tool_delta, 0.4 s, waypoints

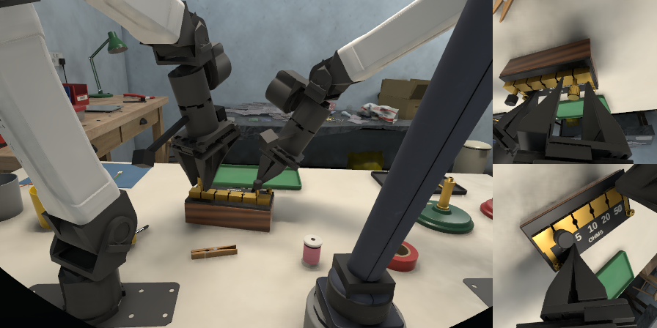R 22 234 509, -50 86 6, -79 -49 36, 0. L -81 217 489, 21 95 25, -77 0 64, 32. Camera 294, 1 34 94, 100 -2 0

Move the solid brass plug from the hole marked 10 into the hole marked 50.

R500500500 L500500493500501500500
